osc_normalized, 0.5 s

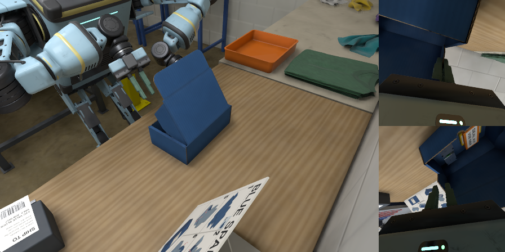R 527 -103 187, 69 -5 -72, 28 94 20, 17. L 587 103 125, 93 7 -35, -9 99 -5, 3. Base. Camera 1026 -458 595, -50 54 -68, 75 66 -4

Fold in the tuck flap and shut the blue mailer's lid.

[-0.078, 0.034, 0.270, 0.294, 0.299, -0.336, 0.74, 0.000, 0.000, 0.000, 0.000, 0.000, 0.000, 0.91, 0.000, 0.000, 0.000]
